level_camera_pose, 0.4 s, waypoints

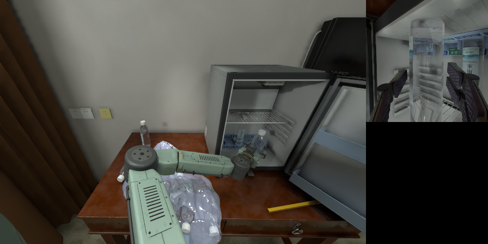R 381 451 523, 69 23 69, -71 0 70, 68. Base. Camera 588, 0 48 88, 100 0 0
R595613381569523569429500570068 B500500500

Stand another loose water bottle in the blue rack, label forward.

R596613380529525592404500530068
